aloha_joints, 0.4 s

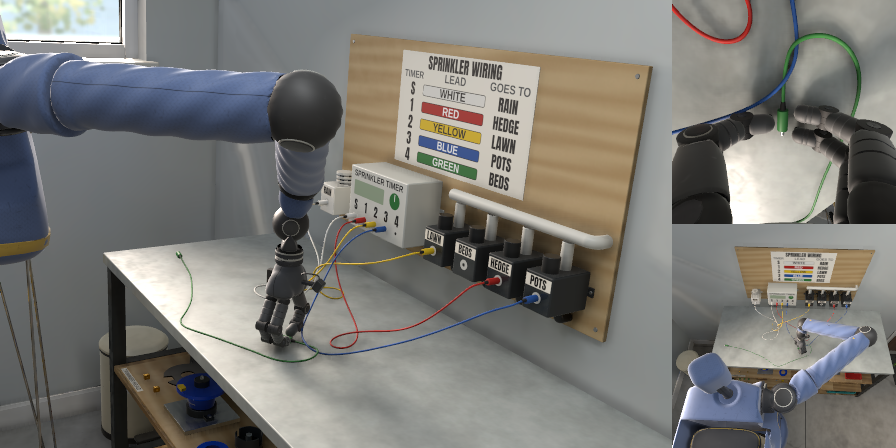R joints 98 55 -124 119 -64 -9 -58, 604 -345 887, 0 1 -100, -88 -48 0, 21, tips 0 -23 159, 15 21 160, -15 21 160. Torso joints 805. Base. Camera -160 -1661 1583, 53 80 -27, 84 -54 6
[1.713, 0.962, -2.161, 2.076, -1.109, -0.149, -1.019, 0.14, 0.000, -0.023, 0.159, 0.015, 0.021, 0.160, -0.015, 0.021, 0.160, 0.805, 0.000, 0.000, 0.000]

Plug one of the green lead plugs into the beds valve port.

[1.716, 0.995, -2.170, 2.019, -1.067, -0.061, -1.152, 0.14, 0.000, -0.023, 0.158, 0.015, 0.021, 0.160, -0.015, 0.021, 0.160, 0.807, 0.000, 0.000, 0.000]
